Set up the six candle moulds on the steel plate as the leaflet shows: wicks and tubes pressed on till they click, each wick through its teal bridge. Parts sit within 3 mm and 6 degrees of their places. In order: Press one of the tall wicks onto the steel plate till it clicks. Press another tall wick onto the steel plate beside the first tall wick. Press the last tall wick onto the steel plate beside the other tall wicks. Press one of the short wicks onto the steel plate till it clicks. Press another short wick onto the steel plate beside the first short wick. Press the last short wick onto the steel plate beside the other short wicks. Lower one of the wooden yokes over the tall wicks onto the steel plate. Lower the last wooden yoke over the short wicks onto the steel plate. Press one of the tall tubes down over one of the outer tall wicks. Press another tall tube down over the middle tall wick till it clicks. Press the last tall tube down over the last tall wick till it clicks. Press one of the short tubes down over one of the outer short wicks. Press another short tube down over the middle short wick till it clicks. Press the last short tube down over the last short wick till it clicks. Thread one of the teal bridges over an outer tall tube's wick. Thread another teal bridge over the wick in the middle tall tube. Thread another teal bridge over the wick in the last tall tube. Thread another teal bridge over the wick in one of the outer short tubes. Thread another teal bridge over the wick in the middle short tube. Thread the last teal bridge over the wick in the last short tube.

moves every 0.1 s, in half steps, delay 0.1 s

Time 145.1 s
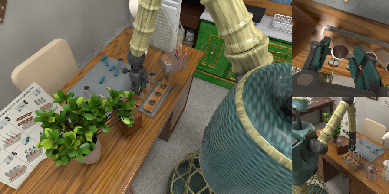C553 R482699418500600501552499586054e521529410

R425482530500506500500e498512519
R405496532498508499504e475528518
R400506526498508499500e460536512
R400512507500508500500e450540499
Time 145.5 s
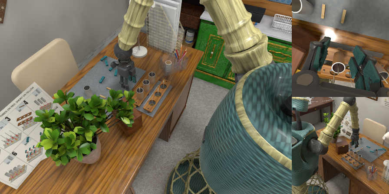C553 R468696423500600500555500583054e521531414

R400514487500510503500
R409516463500510503500
R419518441502508501500
R438520427502508501500
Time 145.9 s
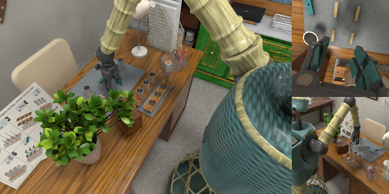C553 R444699419501600500561500579058e510539411

R454522423500508503500
R470522438
R486518460499502502500
R494512482
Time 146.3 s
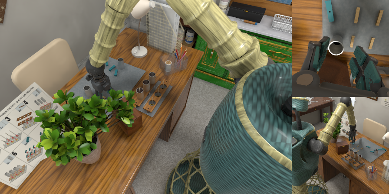C553 R435704405500600500565500576058e500544399

hold
R501500498
hold
hold
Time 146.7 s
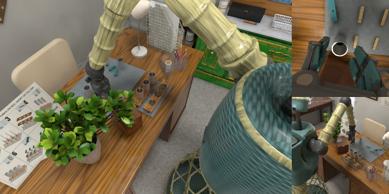C553 R435705404500600500565500576058e498546398

R500506497
R500516497
R501528498
R501536498
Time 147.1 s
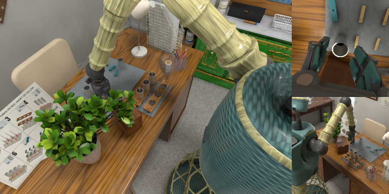C553 R435707403500600500565500576058e497547397

R501532498
R501522498
R501510498
hold
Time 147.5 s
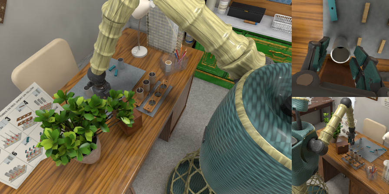C553 R435713403500600500565500576058e494551398

hold
R500500500500502500460
R500500500500502500460
R500500500500500500460
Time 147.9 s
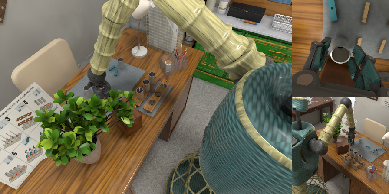C553 R435714403500600500566500575041e494551398

R500500500500500500490
R500500500500500500490
R500500500500500500490
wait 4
R502482501
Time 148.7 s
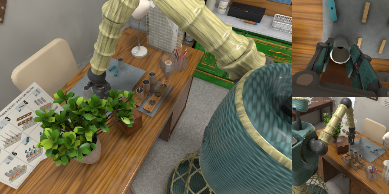C553 R435714403500600500566501576038e494551398

R503462505
R515438522500498500500
R530424542e558444530
R550424555500496500500e569440542
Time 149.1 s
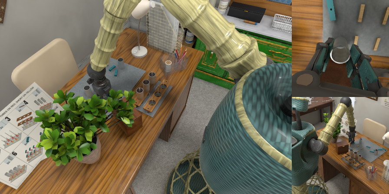C553 R436706405500600500565500576038e499546399

R565434559e573444543
R578444557501496498500e576448540
R584450554501494498500e578452537
R590454551500494497500
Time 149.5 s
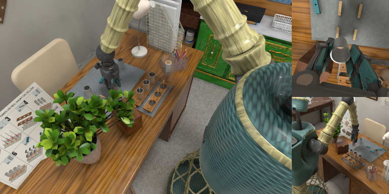C553 R449692418499600500563501578038e515533408

R592458548500494497500
R595462545501494498500
R596464540501494498500
R600466538501494498500
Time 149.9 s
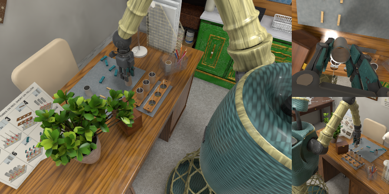C553 R467683427499600500560501580038e533523415

R602470535501494498500
R605476532501494498500
R606482528500494497500
R608494519500494497500
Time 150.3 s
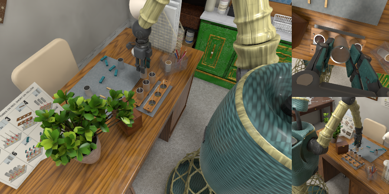C553 R492676436499600500555501583038e552516419

R605510512501494498500e558488510
R590540500501496498500
R566566491501498498500
R536586493501498498500
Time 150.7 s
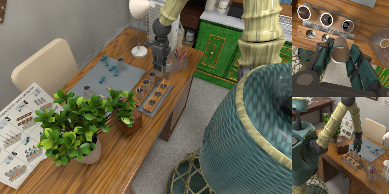C553 R513679439499600500552501585038e564513423

R512586497
R504564498
R501538498
R500516497
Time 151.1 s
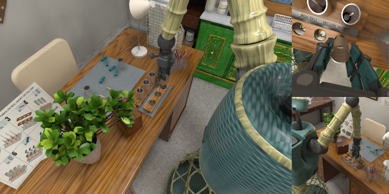C553 R518696438500600500551500586038e546522427

hold
hold
hold
hold
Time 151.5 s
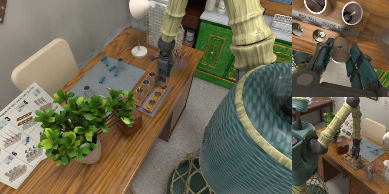C553 R518699438499600500551500586038e544524427

R501506498
R502514497
R501520498
R501520498
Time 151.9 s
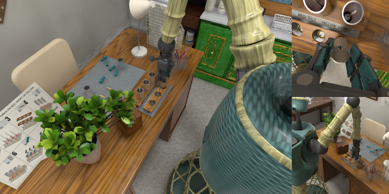C553 R518700438499600500551500586038e542525427

R500514500
R500510500
R501508498
R501508498
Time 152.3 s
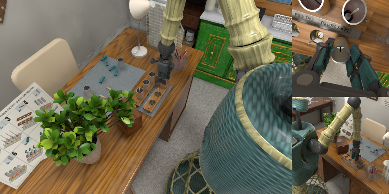C553 R519704438499600500551500586038e538528429

R498506499
hold
hold
hold
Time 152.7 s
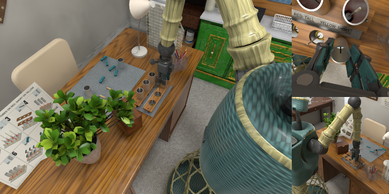C553 R518705438499600500551500586038e536529429

R503510500
R503524500
R501530498
R498526499
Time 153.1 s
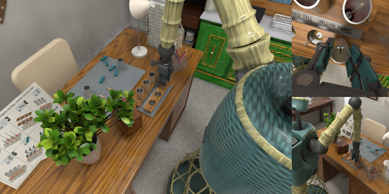C553 R519708438499600500551500586038e534531429

R500518500
R501514498
R501510498
R500506500
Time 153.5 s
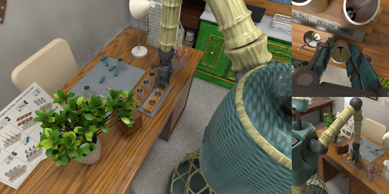C553 R519713438499600500551500586038e529535431

R500504500
hold
hold
hold
R500504497
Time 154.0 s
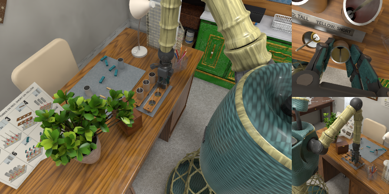C553 R519714438499600500551500586038e527536431

R501510498
R500512500
R500516500
R498518499
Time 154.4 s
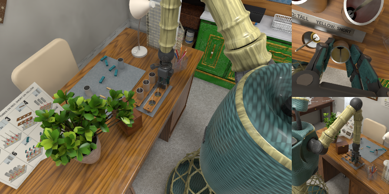C553 R519714438499600500551500586038e527537431

R498520499
hold
hold
R500514500
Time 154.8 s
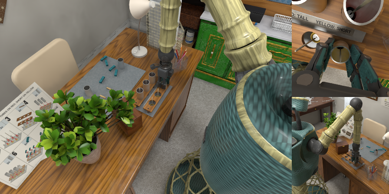C553 R519714438499600500551500586038e526537431

R500508500
R498504499
R498502499
hold
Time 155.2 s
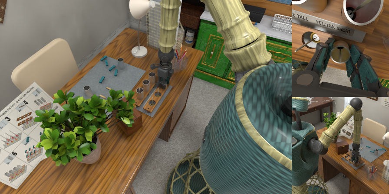C553 R519714438499600501551500586038e526537430

hold
R498498499
R498494499
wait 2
R498494499500500500516
hold
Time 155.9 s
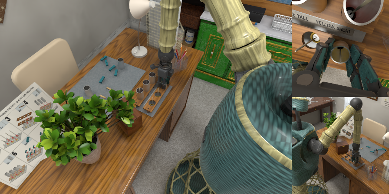C553 R519714438499600500551500586038e526537430

hold
hold
R500492500
R501476498
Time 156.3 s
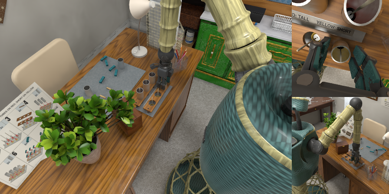C553 R519713438499600500551500586054e527536430

R493452505
R479430517
R457430532
R433448549
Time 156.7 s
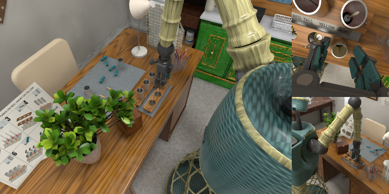C553 R516704439499600501551500586055e538528429

R416468564498500499504e536506539
R412486566e514524547
R414496567e495532542
R412500566e482538539
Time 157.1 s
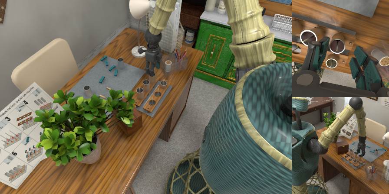C553 R500696452500600500551500586059e546528435

R412504566e476542537
R412510566e471548536
R412514566e467552535
R414514567e464554533
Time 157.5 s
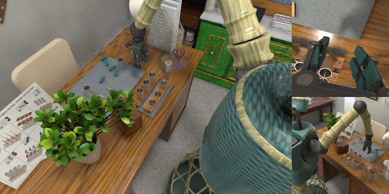C553 R481696466500600499551500586058e541537444

R415516565502500501500e462556531
R412518566e461562530
R415520562e459564526
R424522557e460562522
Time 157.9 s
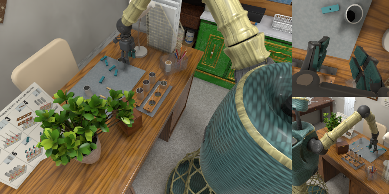C553 R464699479501600499551500586058e533550451

R438520545e466554517
R460518527e477538510
R482512513e486520504
R493504502e494506501
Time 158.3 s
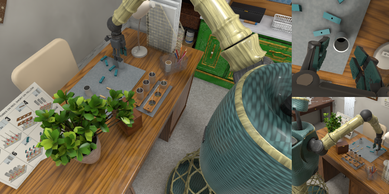C553 R449704491501600499552500586059e526562455

hold
hold
hold
R498508499
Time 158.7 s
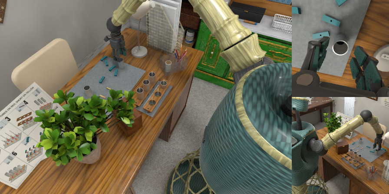C553 R448705491500600500551500586059e525563455

R498516499
R498528499
R500534500
R500530500
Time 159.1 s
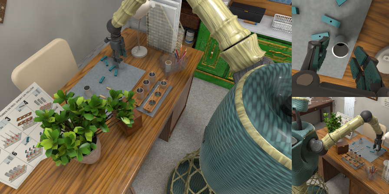C553 R448707491500600500551500586058e524565456

R500520500
R500508497
hold
R501498498
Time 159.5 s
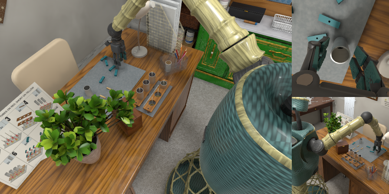C553 R448714492500600500551500586059e522568456

R500498500500500500460
R500500500500500500460
R500500500500500500460
R501498498500500500460
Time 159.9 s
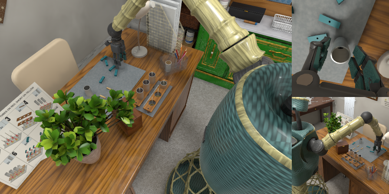C553 R447713492500600500551500586045e522568456

R500498497500500500490
R501498498500500500490
R500498500500500500490
hold
hold
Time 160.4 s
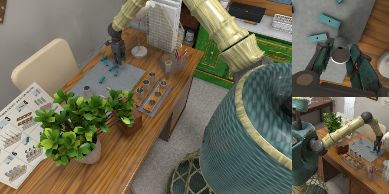C553 R448713492500600500551500586038e522568457

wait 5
R500498497
hold
hold
hold
R501482498
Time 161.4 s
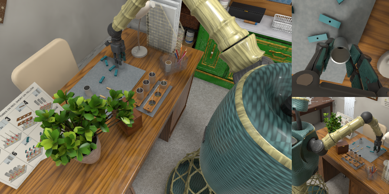C553 R447713491500600500551500586038e522568456

R505462494
R521442473
R540432453
R553432440e544420471
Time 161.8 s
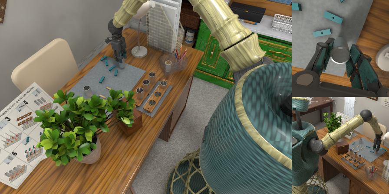C553 R451705488499600500551501586038e525562455

R560440430e546422468
R564448426e544424461
R567454425e542430457
R567456423e542432457
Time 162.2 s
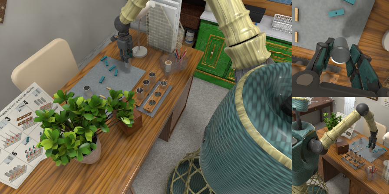C553 R462694475499600500551500586038e535544447

R568458421e542436454
R569460422e543438452
R569462422e544442451
R569462420e545444449
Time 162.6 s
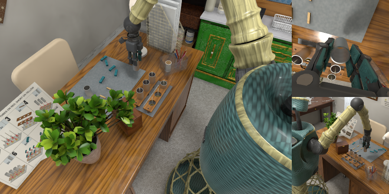C553 R479684457499600500552500586038e544530436

R568466421e544448448
R571470421e542452447
R570476418e540456447
R570490418e528464448
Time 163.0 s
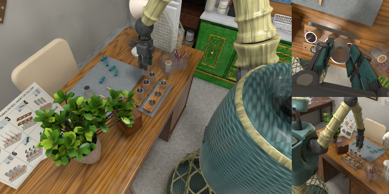C553 R494677440499600500552500586038e554518424

R568506421e512474453
R557536435e475494467
R540564453500500500500e434518486
R521584476e411538503
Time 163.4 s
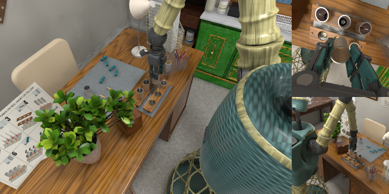C553 R507681424499600500552500586038e555512414

R507584491
R501562498
R501536498
R501516498
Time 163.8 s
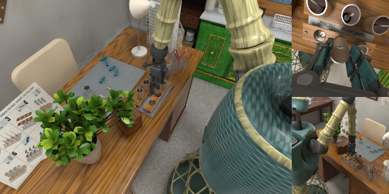C553 R509697423500600500552500586038e536521415

hold
hold
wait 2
R502506497
R505514497
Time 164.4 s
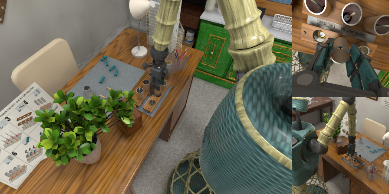C553 R509698422499600500552500586038e534523415

R502520497
R501522498
R500518500
R500512500
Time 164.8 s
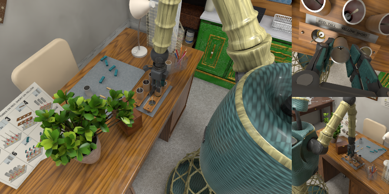C553 R509701422500600500552500586038e529526415

R500508500
R501508498
hold
hold
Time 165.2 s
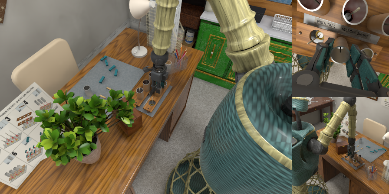C553 R509705422499600500552500586038e526528416

R500500500
hold
hold
hold
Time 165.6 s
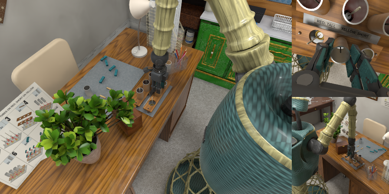C553 R509705422499600500552500586038e526528416

R501512498
R501524498
R500530500
R500526500
